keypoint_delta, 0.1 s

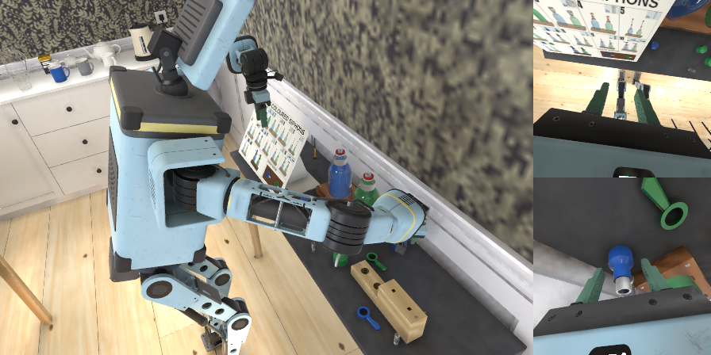R 325 897 796, 7 93 36, -98 0 19, 65. L -83 611 1128, 0 100 0, 31 0 -95, 46. Base. Camera 941, -7 61 79, 99 11 0

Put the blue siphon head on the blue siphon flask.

R499516499501501501501501501 L500500500 B500500500
